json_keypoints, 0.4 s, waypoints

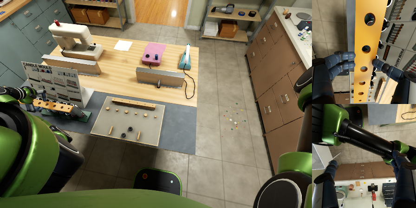R 234 -340 1588, 0 0 -100, 100 0 0, 126, tips 0 -75 146, 12 74 147, -12 74 147. L 388 763 1067, 9 0 -100, 100 -1 9, 34, tips 0 25 128, 12 -26 130, -12 -26 130. Base. Head 10 59. Camera 101 15 1769, 51 9 -86, 18 -98 0
{"right": {"points": [234.4, -339.5, 1707.7, 160.8, -339.9, 1588.0, 306.9, -339.9, 1587.4], "thumb": [0.0, -74.8, 145.6], "index": [11.5, 73.6, 146.7], "middle": [-11.5, 73.6, 146.7]}, "left": {"points": [377.0, 762.7, 1186.9, 414.4, 762.7, 1069.7, 360.9, 763.0, 1065.0], "thumb": [0.0, 25.1, 127.5], "index": [11.5, -25.7, 130.0], "middle": [-11.5, -25.7, 130.1]}, "base": [0.0, 0.0, 0.000], "head": [0.182, 1.026]}

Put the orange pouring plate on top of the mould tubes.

{"right": {"points": [234.3, -340.4, 1707.5, 160.8, -340.7, 1587.9, 306.9, -340.7, 1587.2]}, "left": {"points": [384.9, 762.1, 1188.3, 418.0, 761.5, 1071.4, 379.2, 761.7, 1066.9], "thumb": [0.0, 6.2, 115.6], "index": [11.5, -13.1, 125.5], "middle": [-11.5, -13.1, 125.5]}, "base": [0.1, -0.1, 0.000], "head": [0.181, 1.026]}
